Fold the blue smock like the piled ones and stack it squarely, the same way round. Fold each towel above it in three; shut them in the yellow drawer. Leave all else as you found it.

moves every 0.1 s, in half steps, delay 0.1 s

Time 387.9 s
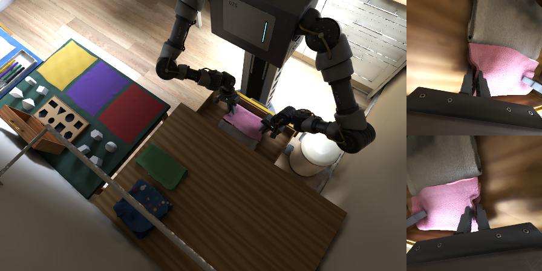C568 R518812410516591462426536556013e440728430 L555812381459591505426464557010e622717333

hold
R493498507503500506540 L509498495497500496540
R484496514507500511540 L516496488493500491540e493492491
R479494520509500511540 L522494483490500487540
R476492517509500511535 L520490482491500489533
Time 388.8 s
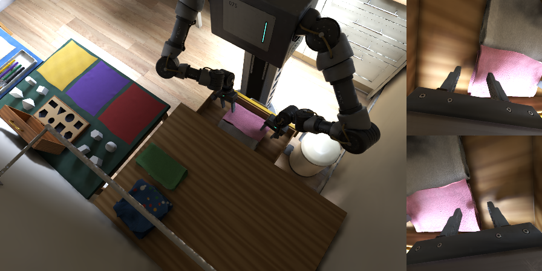C568 R511809415507595468423525558058e440732435 L562809376468595498423475559058e625712332

R469432474e481456459 L482430466
R480438467498500498500e492438433 L473438474503500504500
R486442464496500498500e496416419 L470442478503500504500
R488442464496500498500e493412427 L470442480503500504500
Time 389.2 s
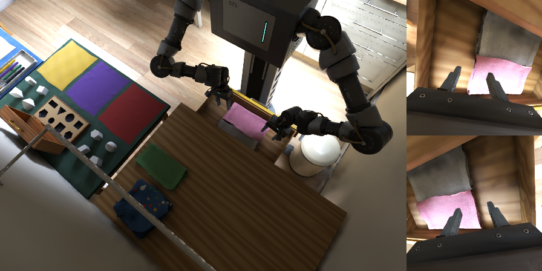C568 R505796411509594467423528558058e436724429 L559796369466594499423473558058e627702327

R490442465499500496500e494410437 L468442480504500502500
R490446468499500496500e492422453 L470446482504500502500
R491464479 L479464487
hold
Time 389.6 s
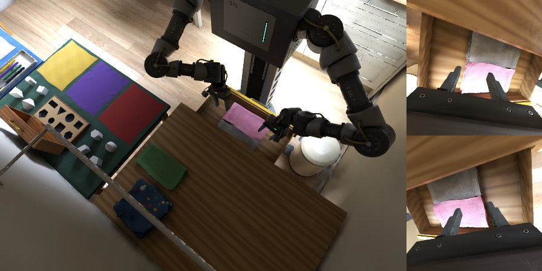C568 R503784404511593465424531557058e435707416 L553784365464593502424469558058e624693322

hold
hold
R478492483500500502500 L473494487498500500500
R454486466500502504500 L447488471494498499500
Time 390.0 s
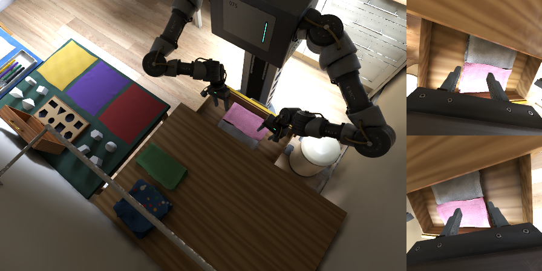C568 R502782403512593465424531557058e434704415 L553783364463593502424469558058e623692321

R439482454497502506500 L430484461494498501500
R439482456497502506500 L430484463494498499500
R443480459499500506500 L436484464494498499500
R447480459499502506500 L436484464494500499500
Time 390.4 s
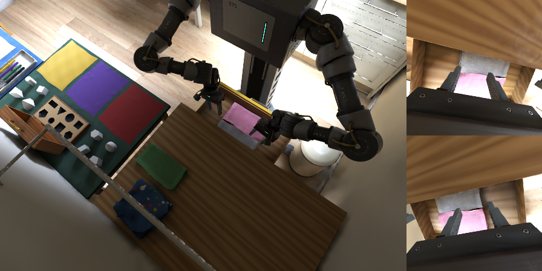C568 R492779395508593464424529558058e426699418 L541780358463593498424471558058e609690316

R445482457497502506500 L436484464494500501500e429472485
R441484456497502506500 L432484463494498501500
R437488456497500506500e467470522 L428492461494498499500
R435494456497502506500 L419498458494498499500
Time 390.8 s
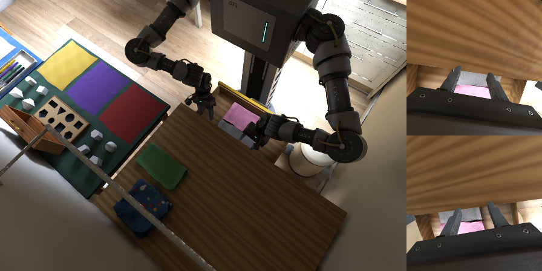C568 R481776386504593463423527558058e419693422 L528777350463593494423473558058e595684313

R435496456498502504500 L417500457494498501500
R435498458498502504500 L415500455492500501500
R433496457496500503500 L417502455492500501500
R433496457495500505500 L415502457494498501500
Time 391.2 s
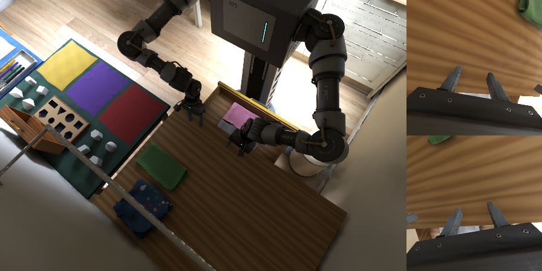C568 R469775378501592462423525559058e413689427 L513777343463592490423475558058e581683313

R431496455495502505500 L415500457494498501500e434494510
R435496456495502505500 L415500455494498501500e436496512
R435498456 L415500455494500503500e440498515
R435498456498502504500 L415502457494498503500e437502518
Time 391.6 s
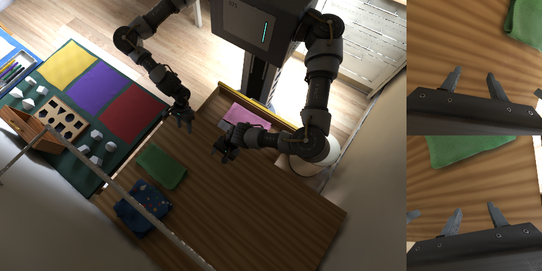C568 R456774369498591459422524558058e409687432 L496777334463592486423478559058e567682315

R433496457495502505500 L417500457494498501500
R433496457495502505500 L415500455494498501500
R433496457495502505500 L415500455494500501500
R435498456e501488494 L417502457494500501500
